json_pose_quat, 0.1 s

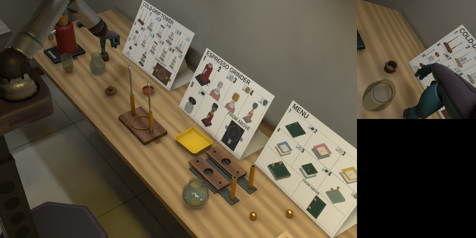R 618 390 125, 0 0 -100, 86 51 0, 81, tips 15 -1 124, 24 94 125, 6 95 125, -10 40 66, -21 39 60. Base. Camera -268 -1391 1377, 45 61 -65, 81 -59 0
{"arm": {"position": [0.618, 0.390, 0.125], "rotation": [0.001, -0.497, -0.868, 0.001], "gripper": 0.081, "thumb": [0.015, -0.001, 0.124], "index": [0.024, 0.094, 0.125], "middle": [0.006, 0.095, 0.125], "ring": [-0.010, 0.040, 0.066], "little": [-0.021, 0.039, 0.060]}, "base": [0.000, 0.000, 0.000]}

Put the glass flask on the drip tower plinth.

{"arm": {"position": [0.604, 0.401, 0.129], "thumb": [0.015, -0.001, 0.125]}}
